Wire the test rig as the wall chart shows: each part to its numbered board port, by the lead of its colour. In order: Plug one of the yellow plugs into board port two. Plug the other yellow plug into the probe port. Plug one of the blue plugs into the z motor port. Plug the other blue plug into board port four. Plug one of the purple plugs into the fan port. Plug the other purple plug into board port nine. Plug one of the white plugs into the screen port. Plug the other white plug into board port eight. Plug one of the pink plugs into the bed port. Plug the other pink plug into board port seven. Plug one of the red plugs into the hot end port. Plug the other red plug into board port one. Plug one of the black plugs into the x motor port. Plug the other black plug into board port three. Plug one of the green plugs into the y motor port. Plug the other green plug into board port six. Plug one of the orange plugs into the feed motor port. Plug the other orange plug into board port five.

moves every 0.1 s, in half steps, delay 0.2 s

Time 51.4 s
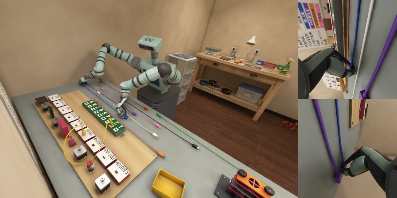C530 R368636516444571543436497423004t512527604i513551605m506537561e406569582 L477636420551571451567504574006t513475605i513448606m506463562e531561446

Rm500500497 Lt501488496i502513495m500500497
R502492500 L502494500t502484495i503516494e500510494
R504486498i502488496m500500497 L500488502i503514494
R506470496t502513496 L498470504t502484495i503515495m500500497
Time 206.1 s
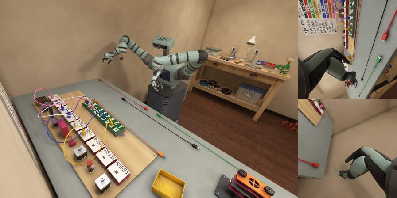C530 R411595553462590522412472463018t512518605i513561605m505537562e443553627 L528595447552571453567500574018t513482604i513440605m505464562e594542485

hold
hold
R494516496510492501500t500498500i500502500 L488520503t500503500i500496500
R487538491520484501500t500493500i500507500 L474542506t500509500i500490500
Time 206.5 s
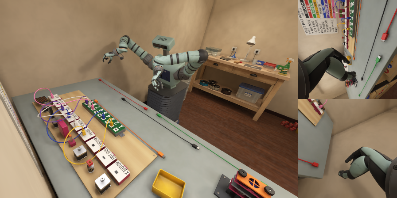C530 R411594553462590522412472463018t512518605i513561605m505537562e443553628 L529595448552571453567500574018t513482604i513440605m505464562e594542485

R477562486530476502500t500491500i500509500 L455568509498498502500
R471578482540470505500 L443588510
R469586480544466505500 L439596510498498502500
R469586480540468503500 L443592510498498504500
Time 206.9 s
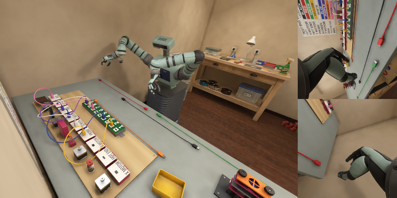C530 R407605551457584532419479446029t512511605i513568605m505537562e440556622 L521607449552571453566501575030t513490604i513431605m505464562e580547483

R473580486530474502500 L457578511
R479570489520482503500 L471562508
R488550493510490503500 L486536505
R494528496 L496514502
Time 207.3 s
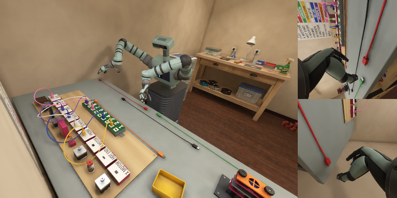C530 R400624547446572544433495426032t512509605i513570605m505537562e437561613 L509626451552571452565503576032t513491604i513430605m505464562e564556481

R500510498500500500500
R502500500
hold
L502498500498500500500
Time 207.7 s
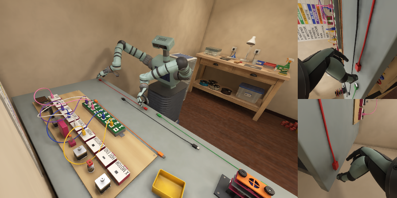C530 R398630546445570545435497424032t512509605i513570605m505537562e437563610 L508630451552571452565503576032t513491604i513430605m505464562e563557481

hold
hold
hold
R504508502500498500500t501506500i500495500 L506508498500502500500t500493500i500506500
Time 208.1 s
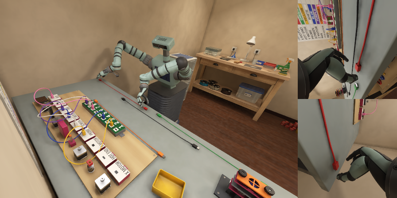C530 R398630546445571544435497424032t512509605i513570605m505537562e437563610 L508630451552570452565504576032t513491604i513430605m505464562e563557481

R506520504500496500500t501512500i500489500 L508520497500504500500t500487500i500511500
R506524502500496500500t500512500i500488500 L506524496t500487500i500512500
R504520502t500511500i500488500 L506520498502502502500t500489500i500511500
R504512502t500511500i501488500 L504512500t500491500i500511500
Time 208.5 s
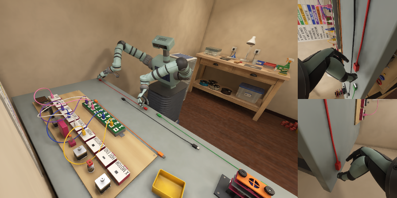C530 R398633546444571543436497423021t513516605i513563606m505537562e436565610 L509633450551570451566504575020t513483604i513438605m505464562e563559480

R504504500t500502499i500496499 L504504500500502500500t500492500i500505500
Rt500508498i501491498m500500499 L502500500t500498500i500505500
Rt500503499i500497499m500500501 Lt500501500i500503499
Rt501508498i501492498m500500499 Lt501496498i501508497m500500499
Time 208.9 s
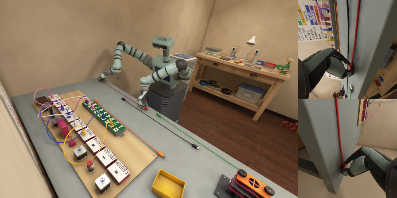C530 R399636546444571543436497423007t513525605i513552605m505537562e436565610 L509636450550571451567504574005t513473604i513447605m505464562e563560479

Rt501513496i502487496m500500497 Lt501489496i502512495m500500497
R502492500t502515495i503485495 L502494502t502487496i502513496
R504486500m500500497 L502486504t502487496m500500497
R506470498m500500497 L500470506m500500497
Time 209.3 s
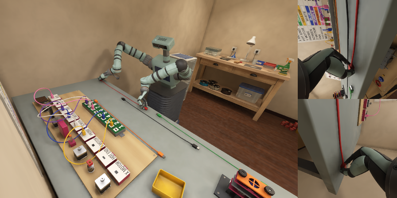C530 R399636546444571543436497423004t513526604i513550605m505537560e436565610 L509636450550571451567503574005t513474604i513450604m505463560e563560479

R510454495498500500500 L496454506500498502500e506488504
R515448493490506499500m500500497 L493450508499492510500m500500497e508490503
R520452493480514499500 L493452508499486518500
R525460492470522498500 L494460506500478530500
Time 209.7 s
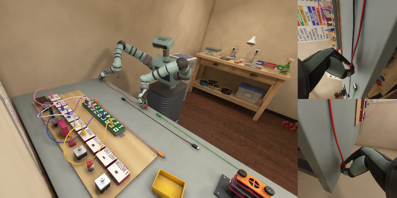C530 R400629545444572542436495423004t513527604i515550605m505537557e437562612 L508629451550572451566505575004t513474604i513450605m505463557e565557480

R529464490462528497500m500500498 L494466506499472540500m500500498
R533468488458530495500 L493470508499470542500
R535468490456532495500 L495470508499470544500
R535470490456532497500m500501499 L495470508497468544500m500499499
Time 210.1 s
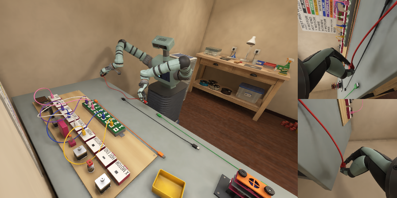C530 R406622543453582532423480439004t513527604i515550605m505537554e438560613 L505622453539583459549520585004t513474604i513450605m506463555e567555481

R533470490456532497500 L493470508497468544500
R533470490456530497500 L493472508499470544500
R533470490456530497500 L495472510499470544500
R535470492456532497500 L495472510499468544500e500496502
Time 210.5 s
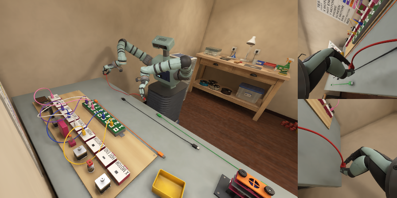C530 R413616540462592512411467469004t513527604i515550605m505538553e438559613 L503616454518592464518533593005t513474604i513450605m506462553e569554481

R535472492456532495500e507486484 L493470510499468544500e498494506
R535472490456530495500t503514496e511482483 L493472510499470544500e496498504
R535472490456532497500 L495474510497470544500
R535472490456532497500 L495472508499468544500e494496506
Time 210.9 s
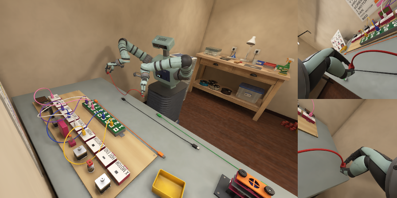C530 R421610537466593489406466503004t513527604i515550605m505538553e440556611 L500610456494593465483534593005t513474604i513450605m506462553e569552481

R535474492456532495500e509486481 L493472510499468542500e491494507
R535474492456530495500e511484479 L493474512499470542500e492502503
R535472490458530497500 L495474512499470544500e492504501
R537474488458532497500e512490473 L493474510499468544500e487496507
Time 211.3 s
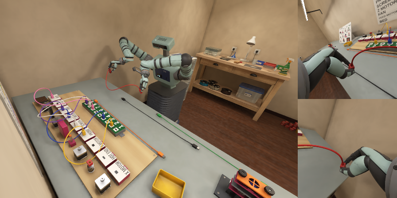C530 R428605534463587466410476536004t514527604i515550605m505538553e443553608 L498604458473587459452524584005t513474604i513450605m506462553e568551483

R535474490458530497500e514486475 L493474508499470542500e487496509
R528478494466524498500 L495478508498476534500
R520484495476518496500 L497486508498484524500
R510490497486510497500 L498492506499492514500
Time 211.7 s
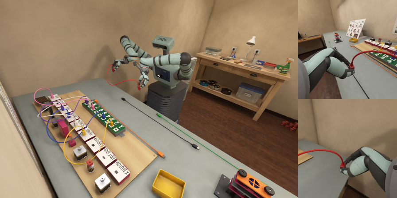C530 R435599531456574450421494561004t514527604i515550605m505538553e445550603 L495599459457575450429506570005t513474604i513450605m506462553e567550484

R504496498496502500500 L500496502
hold
hold
hold
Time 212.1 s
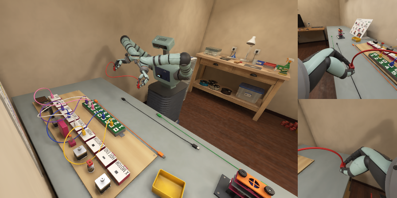C530 R437598530454571447425500566004t514527604i515550605m505538553e446550602 L495598460453571447425500566005t513474604i513450605m506462553e567550484

hold
Rt504514495
hold
hold
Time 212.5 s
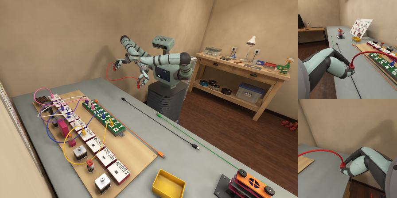C530 R437598530454571447424500565004t514527604i515550605m505538553e446550602 L495598460453571447425500566005t513474604i513450605m506462553e567550484

hold
R502496502t501514495
hold
hold
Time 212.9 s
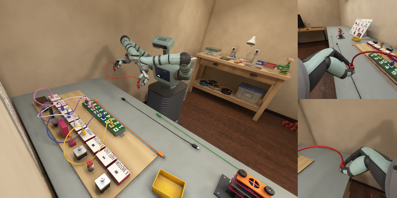C530 R437598530454571447424500565004t516527604i515550605m505538553e446550602 L495598460453571447425500566005t513474604i513450605m506462553e567550484

hold
hold
Rt500513496
hold
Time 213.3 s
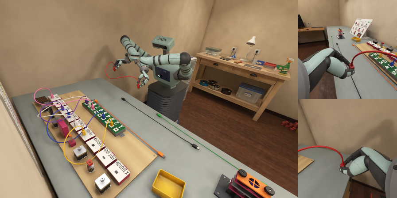C530 R437598531454571447424500565004t516527604i515550605m505538553e446550602 L495598460453571447425500566005t513474604i513450605m506462553e567550484

hold
hold
hold
hold
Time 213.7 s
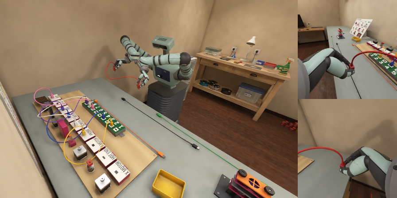C530 R437598531454571447424500565005t515527604i515550605m505538553e446550602 L495598460453571447425500566005t513474604i513450605m506462553e567550484

B501501500
B506505500
B514510500
B521516500
B528522500
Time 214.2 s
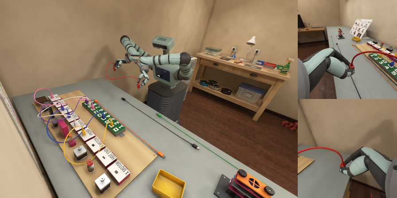C530 R436597528454571446424500565005t515527604i515550605m505538553e445550599 L494597458453570447425500566005t513474604i513450605m506462553e566550481

B534527500
B540530501
B545534501
B548537501
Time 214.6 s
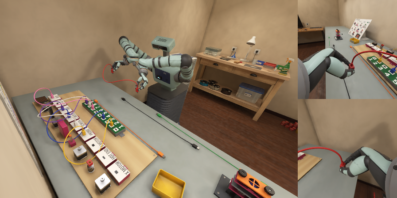C530 R435598511454571447424500565005t515527604i515550605m505538553e444550580 L494598441453571447425500566005t513474604i513450605m506462553e565550462

B551539500
B553540500
B553541501
B553541501
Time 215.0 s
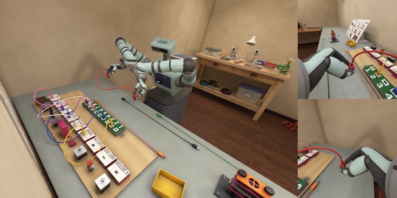C530 R433598480454571447424500565005t515527604i515550605m505538553e442550552 L492598409454571447425500566005t513474604i513450605m506462553e563550434

B552540501
B550538501
B546535500
B541532500
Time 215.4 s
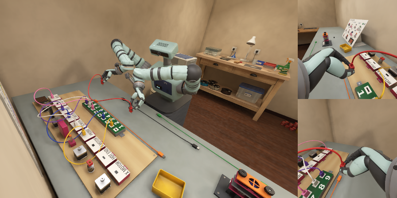C530 R432598454454571446424500565005t515527604i515550605m505538553e440550522 L491598383454571447424500566005t513474604i513450605m506462553e562550405

B536528500
B530523500
B523518501
B516512501
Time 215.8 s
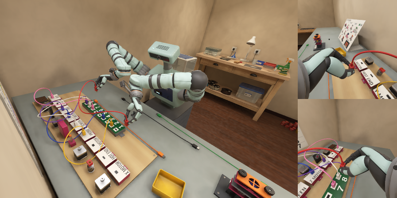C530 R431598431454571447424500565005t515527604i515550605m505538553e439550502 L489598361454571447424500566005t513474604i513450605m506462553e561550384

Rt500514496i501485494 L502494506 B509506500
hold
hold
hold
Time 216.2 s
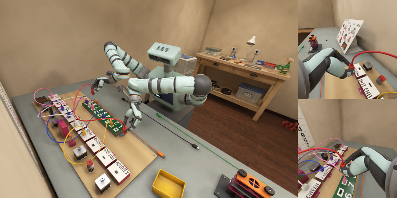C530 R431598423454571447424500565005t515527604i514550605m505538553e439550496 L489598353454571447424500565005t513474604i513450605m506462553e561550378

hold
hold
L483514489498498500500
L461528481496496502500e451522509
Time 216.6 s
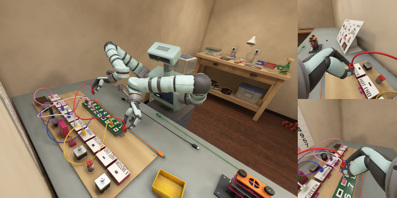C530 R430598424454571446424500565005t514527605i514550605m506538553e439550496 L489598354454571447424500565005t513474604i513450605m506462553e561550378

L440546470496494502500e427534517
L428558463494494502500e416548520
L442562466494496502500
L462558471
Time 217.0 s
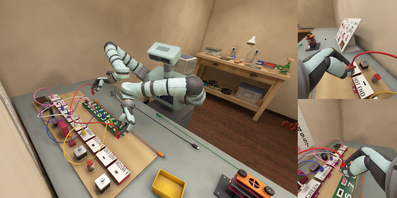C530 R430598424454571446424500565005t514527605i514550605m506538553e439550496 L479606348456569443422501562005t513474604i513450605m506462553e547557381

L479540481
Rt499514495 L493522489500500502500
L498510496
hold
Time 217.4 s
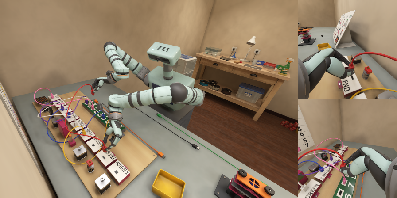C530 R430598424454571446424500565005t514527605i514550605m506538553e439550496 L471618342457568441421502561005t513474604i513450605m506462553e540565381

hold
hold
hold
Rt502514495
